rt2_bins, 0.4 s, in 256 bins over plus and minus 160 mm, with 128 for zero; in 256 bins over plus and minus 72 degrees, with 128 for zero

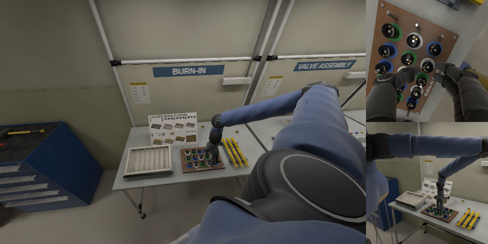R 432 -540 69, -1 0 -100, -98 20 1, 33, tips 0 -28 176, 15 28 178, -15 26 178. Base. Camera 123 -61 889, 62 -45 -64, -59 -81 0

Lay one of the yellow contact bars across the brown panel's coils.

0 128 107 143 127 128 99 210 128 128 128 128 127 127 128 128 128 128 128 128
